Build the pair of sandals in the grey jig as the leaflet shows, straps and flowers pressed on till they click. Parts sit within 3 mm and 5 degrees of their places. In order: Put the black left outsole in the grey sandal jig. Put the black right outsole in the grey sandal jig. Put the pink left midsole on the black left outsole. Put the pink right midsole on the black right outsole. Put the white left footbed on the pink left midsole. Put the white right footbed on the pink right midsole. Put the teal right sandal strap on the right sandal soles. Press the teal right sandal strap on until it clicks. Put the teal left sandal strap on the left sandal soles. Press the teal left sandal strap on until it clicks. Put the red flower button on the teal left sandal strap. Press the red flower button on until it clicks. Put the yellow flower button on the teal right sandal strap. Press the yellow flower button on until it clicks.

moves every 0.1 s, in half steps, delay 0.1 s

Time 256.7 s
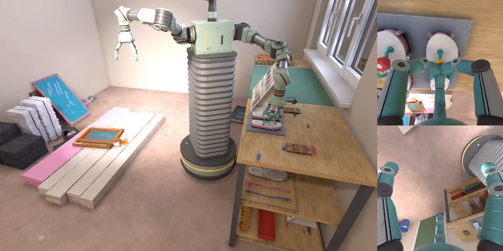C531 R404575602500600500598500521142t500418647i571541647m429541647e466520569 L622654529500600499528499404000t500507628i506497628m494496628e636570594

Li487507492m512508492
hold
L500522509i488507492
L502508508t500499503i496502501m504503501
L502494508t500519513i514491512m485492512
L501488506t500531516i526484514m471484516
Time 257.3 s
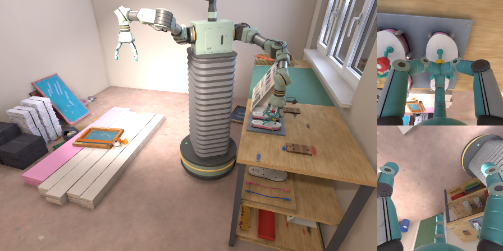C531 R404575602500600500598500521142t500418647i571541647m429541647e466520569 L622654529500600499528499404000t500508629i506497629m494496629e637570594

L501486506t500537514i530482515m466481515
L499482510t500530508i530483510m467481510
L499462510t500510502i513493504m482489504
L499440510t500500501i503498500m497498500
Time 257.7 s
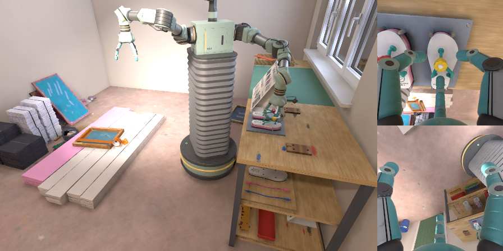C531 R404575601500600500598500521142t500418647i571541647m429541647e465520569 L622652530500600500528500404067t500543645i534480645m464480646e638568594

L499430514t500497499m504502499
L495416532
L492400551
L489390570
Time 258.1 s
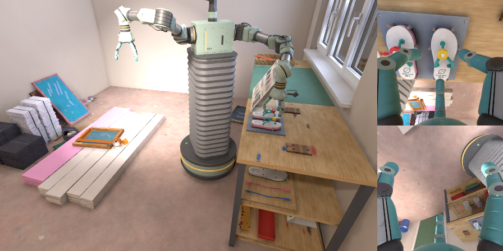C531 R404575602500600500598500521142t500418647i571541647m429541647e465520569 L622642531500600500528500404071t500543645i538478645m461478645e642561596

L486388581e556414542
L484396587e549420543
L484404582e542432543
L488424569
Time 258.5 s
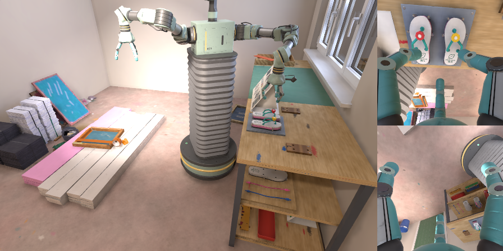C531 R404575602500600500598500521142t500418647i571541647m429541647e465520569 L619624543500600499528499404071t500543645i538478645m462478645e653546603

L492442548
L497468527
L499484514
hold
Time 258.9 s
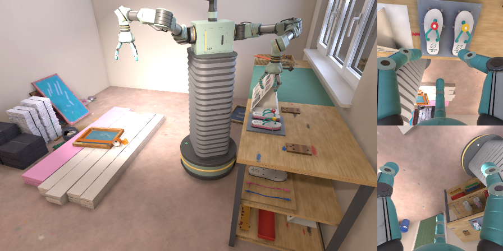C531 R404575602500600500598500521142t500418647i571541647m429541647e465520569 L618613552500600500528500404071t500543645i538478645m462478645e658539609

hold
hold
hold
hold
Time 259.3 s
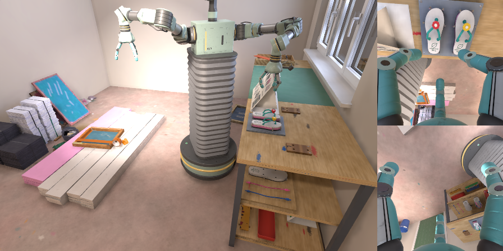C531 R404575602500600500598500521142t500418647i571541647m429541647e465520569 L617613553500600500528500404071t500543645i538478645m462478645e658539609

L501498502
hold
hold
hold
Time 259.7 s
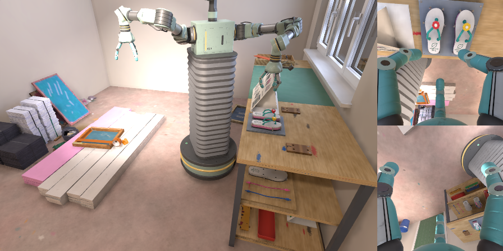C531 R404575602500600500598500521142t500418647i571541647m429541647e465520569 L618613553500600500528500404071t500543645i538478645m462478645e658539609

done
